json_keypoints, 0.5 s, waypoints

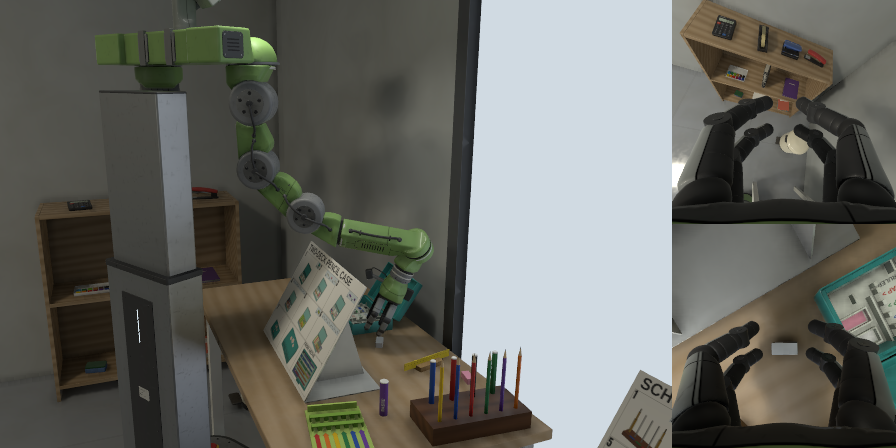R 274 -452 825, -21 37 -91, 87 50 0, 54, tips 19 -35 146, 18 35 147, -18 35 146, -18 -35 147. L 379 621 1322, 42 61 -67, 90 -35 25, 25, tips 18 21 147, 18 -20 147, -18 -20 147, -18 20 147. Base. Camera -998 -1326 1489, 76 60 -24, 62 -78 0
{"right": {"points": [299.7, -496.4, 933.3, 242.1, -470.9, 824.7, 305.8, -434.0, 824.5], "thumb": [18.6, -34.7, 146.4], "index": [18.4, 35.0, 146.9], "middle": [-18.4, 34.8, 146.5], "ring": [-18.4, -35.2, 146.9]}, "left": {"points": [329.1, 547.3, 1402.5, 399.7, 612.6, 1327.4, 359.1, 628.4, 1316.3], "thumb": [18.4, 20.5, 146.8], "index": [18.4, -20.5, 146.8], "middle": [-18.4, -20.5, 146.8], "ring": [-18.4, 20.4, 146.8]}, "base": [0.0, 0.0, 0.000]}

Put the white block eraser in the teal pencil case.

{"right": {"points": [299.1, -495.0, 894.2, 241.9, -469.5, 785.5, 305.6, -432.5, 785.6], "thumb": [18.6, -35.3, 146.6], "index": [18.4, 35.4, 146.8], "middle": [-18.4, 34.8, 147.3], "ring": [-18.4, -34.9, 146.9]}, "left": {"points": [329.5, 546.6, 1402.4, 400.3, 612.0, 1327.4, 359.5, 627.9, 1316.3], "thumb": [18.4, 20.8, 147.1], "index": [18.4, -20.8, 146.9], "middle": [-18.4, -20.8, 146.9], "ring": [-18.4, 20.7, 146.9]}, "base": [0.0, 0.1, 0.000]}
